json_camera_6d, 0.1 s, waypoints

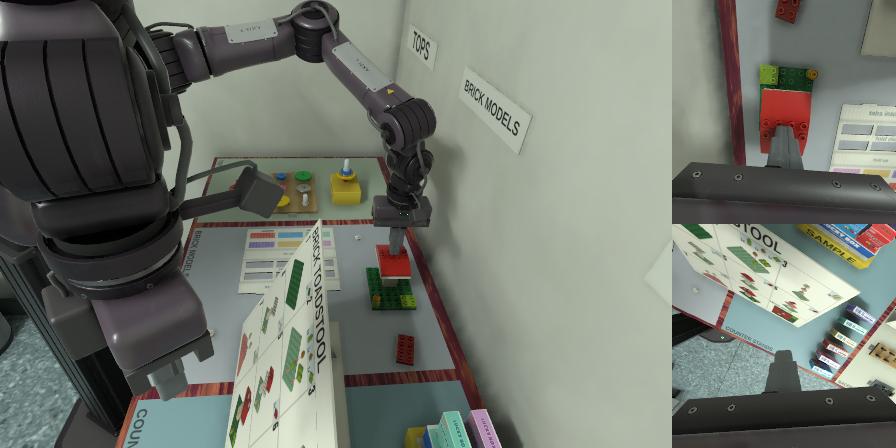R -129 120 303, -4 81 59, 62 48 -62, 0. L 126 52 840, -5 80 59, -100 -1 -6, 0. Base. Camera 642, 4 -80 -59
{"right": {"position": [-0.129, 0.120, 0.303], "rotation": [0.783, -0.340, 0.521, 0.621, 0.485, -0.616], "gripper": 0.000}, "left": {"position": [0.126, 0.052, 0.840], "rotation": [0.045, 0.595, -0.802, -0.998, -0.010, -0.063], "gripper": 0.000}, "base": [0.000, 0.000, 0.000]}

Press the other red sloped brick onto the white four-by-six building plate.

{"right": {"position": [-0.129, 0.120, 0.303], "rotation": [0.783, -0.341, 0.520, 0.621, 0.485, -0.616], "gripper": 0.001}, "left": {"position": [0.124, 0.058, 0.848], "rotation": [0.048, 0.592, -0.804, -0.998, -0.006, -0.064], "gripper": 0.000}, "base": [0.000, 0.000, 0.000]}
